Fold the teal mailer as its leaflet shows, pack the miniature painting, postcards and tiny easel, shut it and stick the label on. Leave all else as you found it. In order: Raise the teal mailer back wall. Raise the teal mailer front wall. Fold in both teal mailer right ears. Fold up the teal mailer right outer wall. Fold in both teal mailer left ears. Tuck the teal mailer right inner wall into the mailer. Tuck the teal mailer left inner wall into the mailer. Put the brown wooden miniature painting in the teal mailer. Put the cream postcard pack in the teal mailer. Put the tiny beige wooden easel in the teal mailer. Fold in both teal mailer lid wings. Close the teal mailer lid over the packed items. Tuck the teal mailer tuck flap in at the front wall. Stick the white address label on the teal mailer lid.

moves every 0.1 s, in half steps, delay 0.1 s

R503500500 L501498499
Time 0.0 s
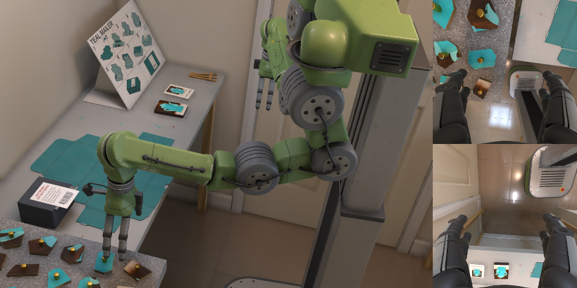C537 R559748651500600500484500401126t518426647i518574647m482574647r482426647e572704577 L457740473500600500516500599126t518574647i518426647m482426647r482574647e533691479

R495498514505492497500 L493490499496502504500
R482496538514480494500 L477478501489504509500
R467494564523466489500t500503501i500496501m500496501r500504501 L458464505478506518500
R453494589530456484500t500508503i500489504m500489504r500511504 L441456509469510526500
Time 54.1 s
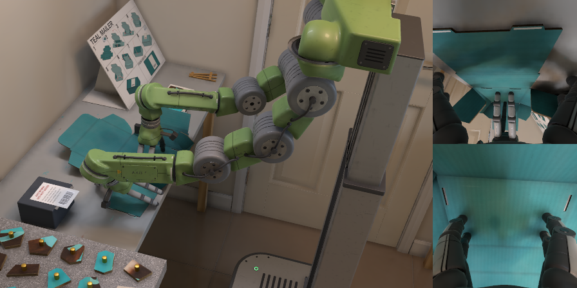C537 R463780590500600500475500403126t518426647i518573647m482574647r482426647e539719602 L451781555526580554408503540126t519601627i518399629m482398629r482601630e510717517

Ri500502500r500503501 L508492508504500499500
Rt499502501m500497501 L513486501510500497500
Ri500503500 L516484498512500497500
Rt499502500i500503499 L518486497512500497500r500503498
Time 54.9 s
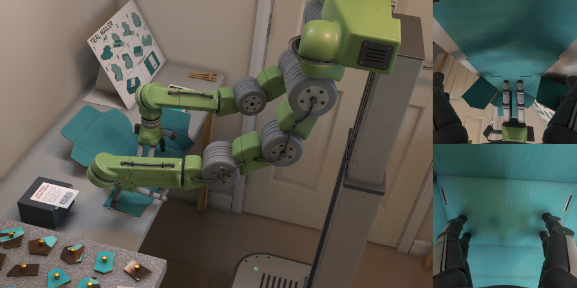C537 R463780590499600500475500403126t518426646i518573647m482574647r482426647e539719602 L458775555528572563408501540126t519601627i518399629m482398629r482604627e517720515

L521496494
Ri500504499r500503501 L515498496r500499501
L501500496r500498501
L486504496
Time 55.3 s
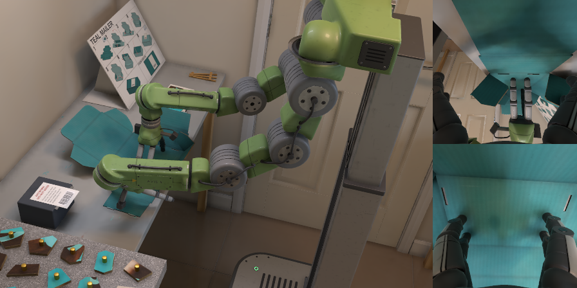C537 R463780590499600500475500403126t518426646i518574647m482574647r482426647e539719602 L462775554528572564408501540126t519601627i518399629m482398629r482604627e520721515

Ri500504498r500503500 L478508496
L478506496
L486504496
Rt499502501r500503501
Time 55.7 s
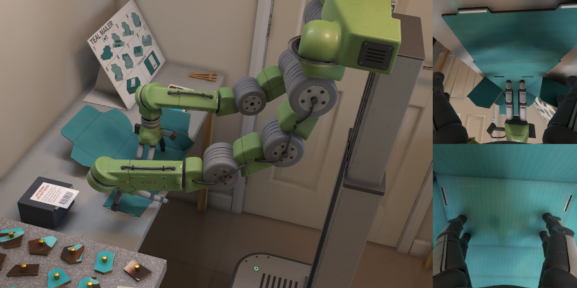C537 R463780590500600500475500403126t519426646i518574647m482574647r482426646e539719602 L458776553529571564408501540126t519601627i518399629m482398629r482600630e516719514

hold
Rt498503501r500503502
L499500502
hold
L494500500494504500500
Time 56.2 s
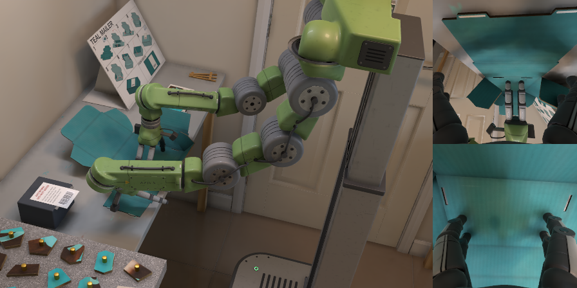C537 R463781590499600500475500403126t518426646i518575646m482574646r482426646e539719602 L457776553529571564408501540126t519601627i518399629m482398629r482600630e515719514

L484502496485512500500
Rt499504502 L473504493478518502500
Ri500502499 L469508492475520507500
Rr500502501 L469510492475520513500
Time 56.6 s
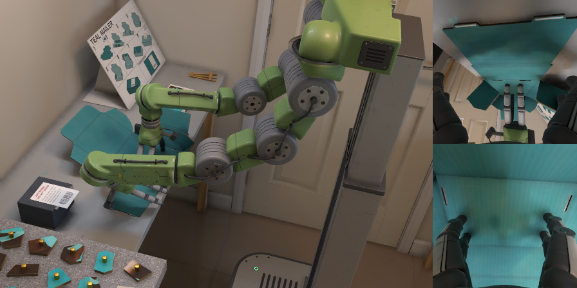C537 R463781590499600500475500403126t518426646i518575646m482574646r482426647e539719602 L454777552533577555412505547126t519601627i518399629m482398629r482600630e509715516

L474514495474520518500
L477516500474520520500
L479516506477520521500
L482512509480516518500
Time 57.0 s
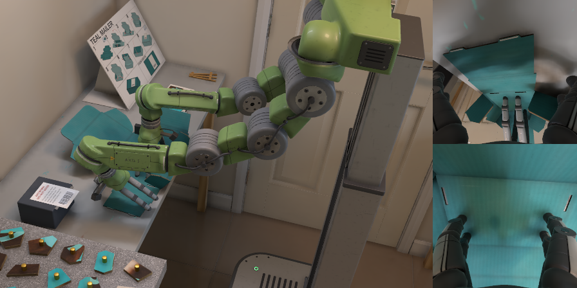C537 R463780590499600501475500403126t519426647i518575646m482574646r482426647e539720602 L448780550530589534419505559126t519601627i518399629m482398629r482600630e505713521

Ri500502500 L491510511487512512500
L497506511495508505500
Ri500501500 L499502513
Rt498503501 L503500512501500498500
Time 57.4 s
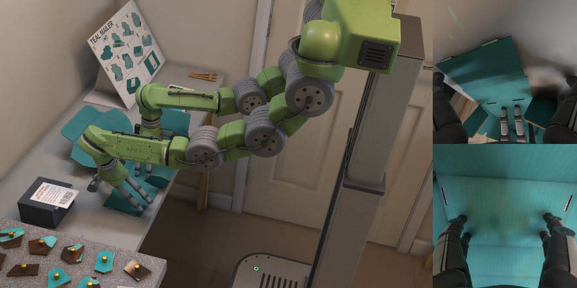C537 R463780590499600500475500403126t519426647i518575646m482574646r482426647e539719602 L446782552525594522425504566126t519601627i518399629m482398629r482600630e505714524

L504498507506500492500
L508494506515498486500r500503498
L512494507522496481500
Ri500501500 L515494508526494480500r500503498
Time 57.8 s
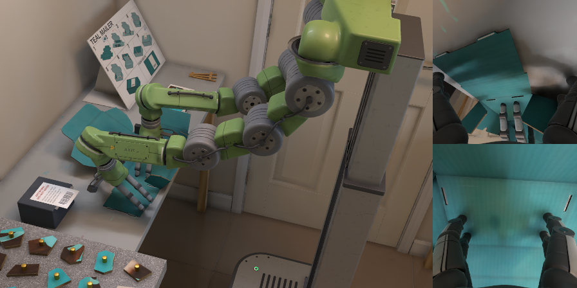C537 R463780590499600500475500403126t518426647i518574646m482574646r482426647e539720602 L447781554531590530424505565126t519601627i518399629m482398629r482601630e502711523

L518494512525490485500
L523496516522484490500r500503497
L529500521521476494500
L529500523519474495500
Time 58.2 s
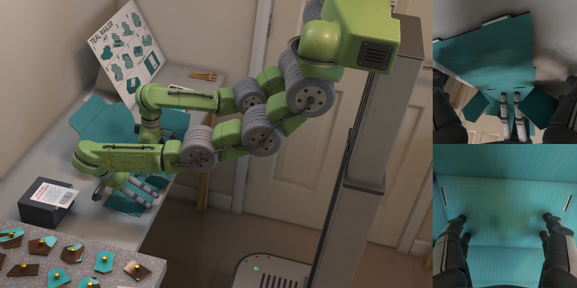C537 R463780590499600500475500403126t518426647i518574647m482574647r482426647e539720602 L451780556536581546419503559126t519601627i518399629m482398629r482602629e503712520

L525498522515478496500
Ri500501499 L517498518510486497500
L510500512
Lr500501499
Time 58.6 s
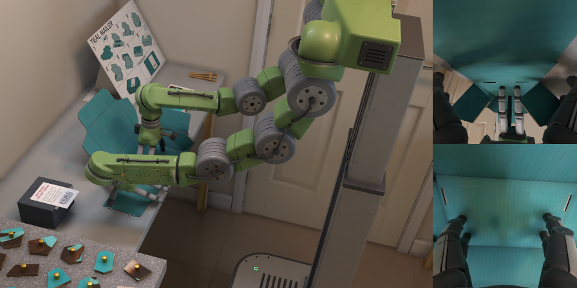C537 R463780590499600500475500403126t518426647i518574647m482574647r482426647e539720602 L455780560529574560410500544126t519601627i518399629m482398629r482603628e512719518

hold
hold
L497502505502502501500
L493504504502500501500r500499500
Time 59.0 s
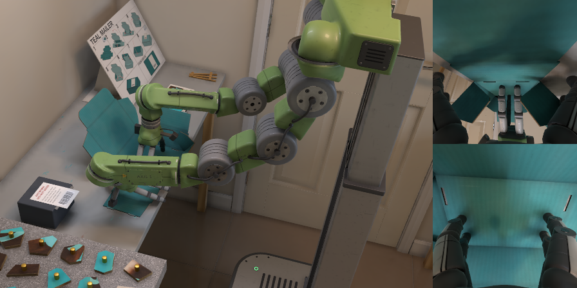C537 R463781590499600500475500403126t518425646i518574646m482574647r482426647e539720602 L456780560529574561410500543126t519601627i518399629m482398629r482603628e513719517

Ri500500501 L491502507502500501500
Rt499504502m500498502 L494500508500500500500
L496498509499498498500r500503498
L499498511r500504497
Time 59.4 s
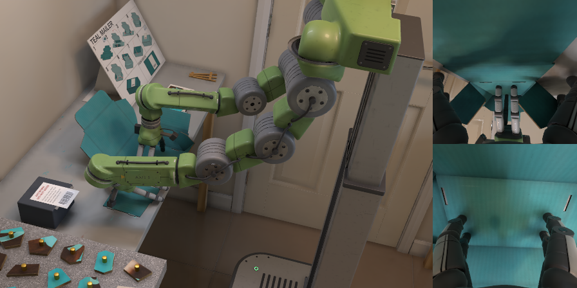C537 R463780590499600500475500403126t518426647i518574647m482574647r482426647e539720602 L454781561528573563409500541126t519601627i518399629m482398629r482600630e511718517

L504498507
Rt499503501 L511500501
Rm500497500 L518500499
Ri500500499 L522500498501500504500
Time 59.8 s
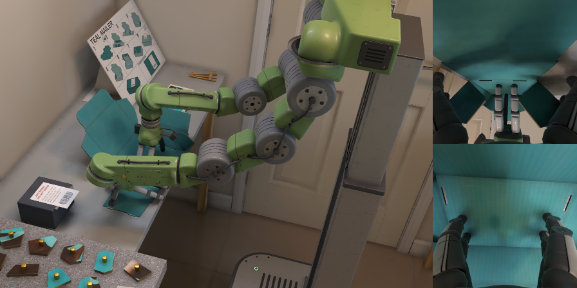C537 R463780590499600500475500403126t518426647i518574647m482574648r482426647e539720602 L455780561528573563408500540126t519601627i518399629m482398629r482604627e512719518

Rt499503501 L518502499
L515502502498498501500r500499501
Rm500498501 L511502509498492499500r500498501
L512502513498488499500
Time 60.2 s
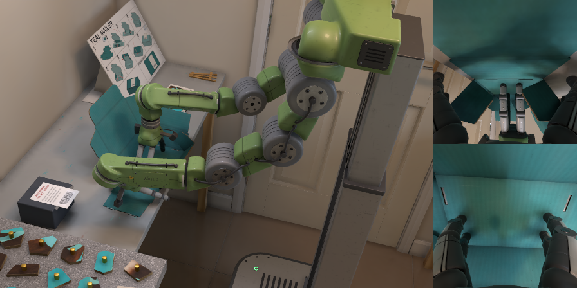C537 R463781590499600500475500403126t518425647i518574646m482574646r482426646e539720602 L458780561525573564407499537126t519601627i518399629m482398629r482605626e518722517

L510500512499490498500r500497502
L507500510499496498500t500497502i500503502m500503502
Ri500499501 L502502508501500498500i500504504m500504504r500495504
L498500507503502497500t500492506i500513510m500513510r500487510
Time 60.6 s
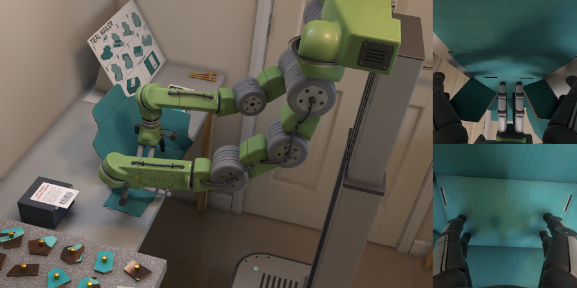C537 R463781590499600500475500403126t518425646i518574646m482574647r482426646e539720602 L459779563521572566405500531126t519599628i518401631m482399629r482602629e521723517

L496498507505502496500t500485510i500526515m500526516r500474517
L493498506506500498500t500482510i500530514m500531517r500468518
Rt499504501 L493498506506502498500t500480509i500535512m500537516r500461518
Rr500503502 L497500505505502496500i500525506m500530510r500467512
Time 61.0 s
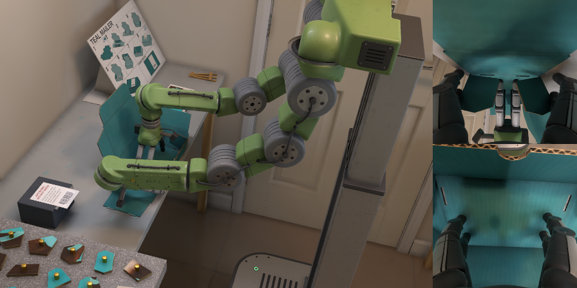C537 R463780590499600500475500403126t518425646i518574646m482574647r482426646e539720602 L457778563522569569405500531126t519583638i518425645m482418642r482587640e519722516

L500502506508502498500t500489506i500527505m500531507r500465509
L495500505508502500500t500514496i500490497m500501501r500507498
L495500504508502498500t500511498i500489497
Rt499504502 L497498503506500500500t500511496i500496499m500503501r500499500
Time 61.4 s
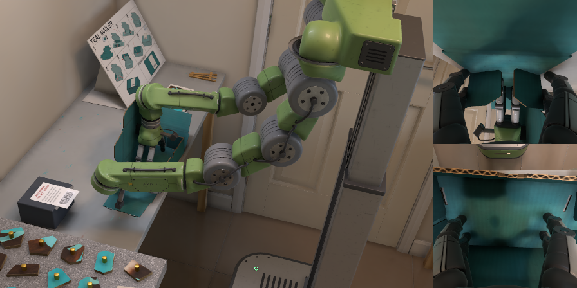C537 R463780590499600500475500403126t518425646i518574646m482574647r482426647e539720602 L457778563525564572405501532126t519580642i518428646m482426646r482576645e516721516

Ri500499501r500504501 L498498501504500501500t500494504i500497499m500497499r500498501
Rt499504502 L500496500504500501500r500496502
Li500498500
Lr500496502
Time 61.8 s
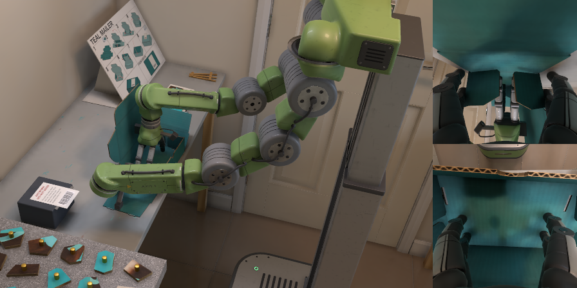C537 R463780590499600500475500403126t518426647i518575647m482574647r482426647e539720602 L457777563525562575405500532126t519579644i518423645m482421644r482580644e515721515

Rr500503501
Lm500501501
R507518502 Lt500498501i500502501m500501500r500498501
R507502502i500498501 Lt500496501i500510503m500508503r500492503
R507482502t499503501 Lt500490504i500519506m500518506r500483506
